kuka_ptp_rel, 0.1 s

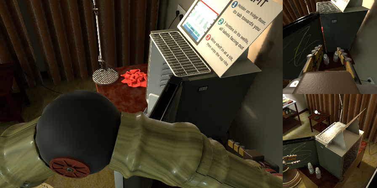R joints 40 23 19 79 -124 -82 57, 637 -211 1210, 39 74 -54, 88 -47 0, 56. Torso joints 268. Base. Camera 193 -358 1780, 45 57 -69, 81 -59 5

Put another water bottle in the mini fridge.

PTP_REL {A1 -1.00, A2 2.43, A3 0.16, A4 -1.60, A5 -1.29, A6 -0.62, A7 -1.83}
